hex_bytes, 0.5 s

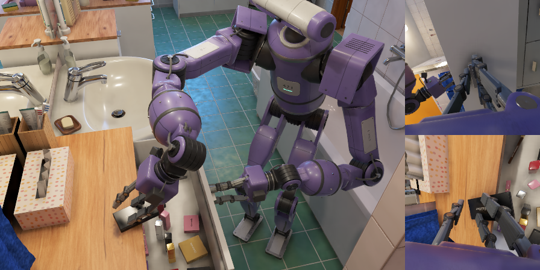R -193 733 559, -64 77 0, 77 64 0, 43. L 36 852 706, -98 4 -21, 4 100 1, 10. Camera 948, 0 66 75, 100 0 0

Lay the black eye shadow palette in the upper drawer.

82E7FE6B481E781797A63801800801800800800FFF
